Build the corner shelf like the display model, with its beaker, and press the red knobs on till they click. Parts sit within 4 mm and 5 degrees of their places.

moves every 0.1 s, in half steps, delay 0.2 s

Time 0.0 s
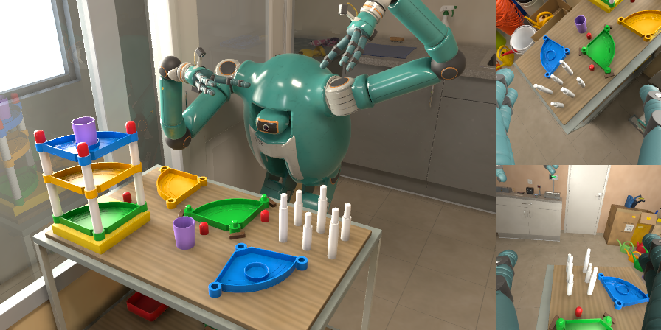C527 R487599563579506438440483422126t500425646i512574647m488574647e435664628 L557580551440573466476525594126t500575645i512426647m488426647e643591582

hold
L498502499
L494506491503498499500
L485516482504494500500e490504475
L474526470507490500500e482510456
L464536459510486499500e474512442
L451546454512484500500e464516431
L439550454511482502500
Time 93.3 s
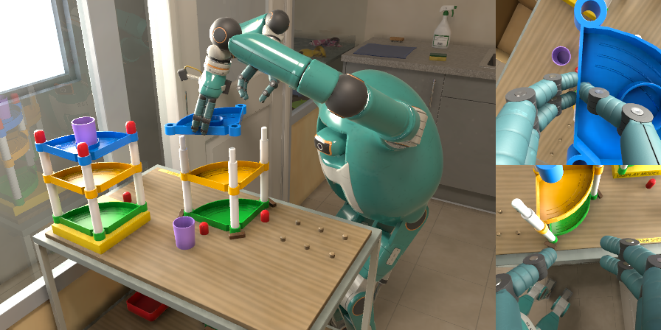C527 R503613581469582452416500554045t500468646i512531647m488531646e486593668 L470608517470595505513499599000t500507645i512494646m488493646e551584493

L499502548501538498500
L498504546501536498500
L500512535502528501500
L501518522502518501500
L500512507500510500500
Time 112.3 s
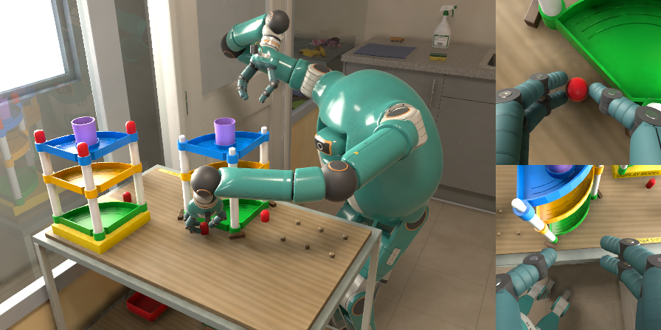C527 R503613581469582452416500554045t500468646i512531647m488531646e486593668 L468680514488585551597500523020t500519645i512482647m488482647e549631482

Lt500494498i500505498m500505498
Lt500480491i500514494m500516494
Lt500472486i500519491m500521491
Lt500475488
Lm500521491
hold
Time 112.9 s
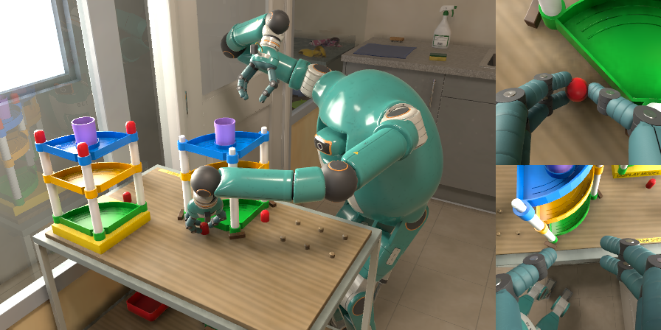C527 R503613581469582452416500554045t500468646i512531647m488531646e486593668 L468680514488585551597500523015t500517644i512485646m488484646e549631482

hold
hold
L500486500
L499468497
L501444487499492502500
L508426472497484501500
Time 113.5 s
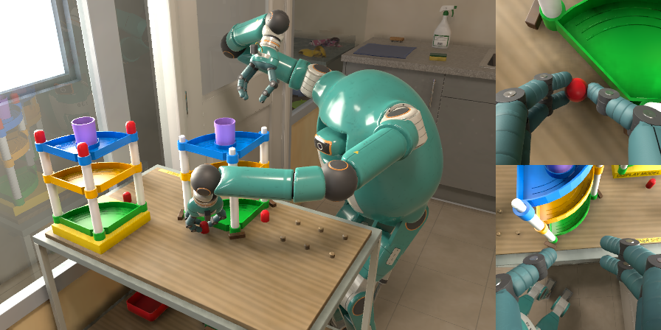C527 R503613581469582452416500554045t500468646i512531647m488531646e486593668 L468677514488585551597500523015t500516644i512485646m488484646e549630482

L513416452497478501500
L517416438499476502500e538450472
L519420427499474502500
L519420427498474499500
L518420424498476499500
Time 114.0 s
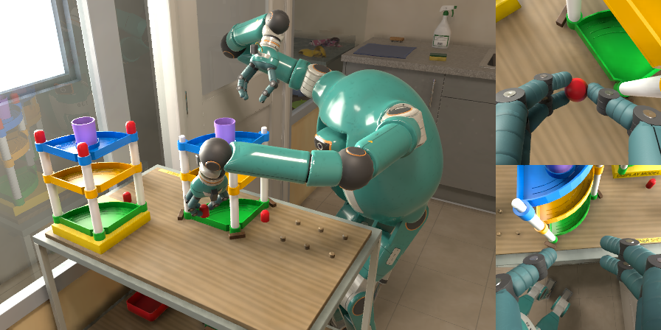C527 R503613581469582452416500554045t500468646i512531647m488531646e486593668 L471655500477586546591502542015t500516644i512485646m488484646e558618475

L518422424497476501500
L518424424497474501500
L520422425497474501500
L519420427497474501500
L518418432496474500500
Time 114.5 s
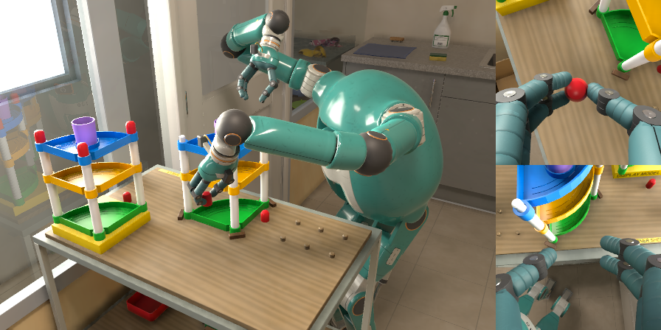C527 R503613581469582452416500554045t500468646i512531647m488531646e486593668 L476634479467587537578503563015t500516644i512485646m488484646e564607472

L518414455496474500500
L517412487497476501500t500475487i500520491m500522490
L512432538497476501500t500476488m500522491
L506460586496474500500t500477489i500518492m500521491
L500484608496474500500e529480494
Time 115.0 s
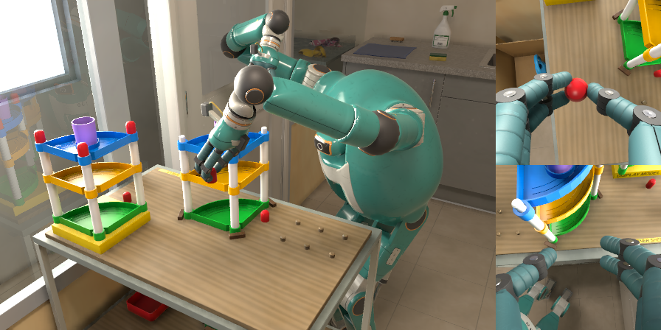C527 R503613581469582452416500554045t500468646i512531647m488531646e486593668 L481612473459587526561505579015t500516644i512485646m488484646e568597474

L497494613497474501500e513480501
L497500613500474500500
L496502610500476500500
L496504603498478499500
L496508591498480499500
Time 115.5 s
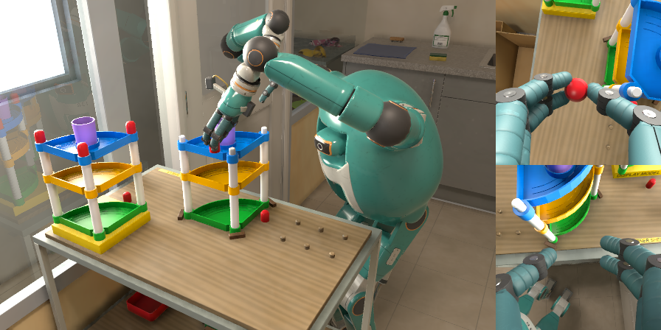C527 R503613581469582452416500554045t500468646i512531647m488531646e486593668 L480610502454588513540507591015t500516644i512485646m488484646e570592474

L499514560500486500500
L500518531503492499500
L501512510
L499504502
L500500500500500500500
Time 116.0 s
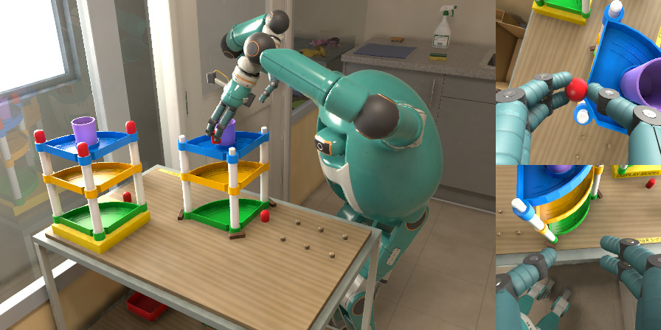C527 R503613581469582452416500554045t500468646i512531647m488531646e486593668 L480613516454588507529507595015t500516644i512485646m488484646e566591477

hold
L503500499
L518504497
L535508496
L538508495
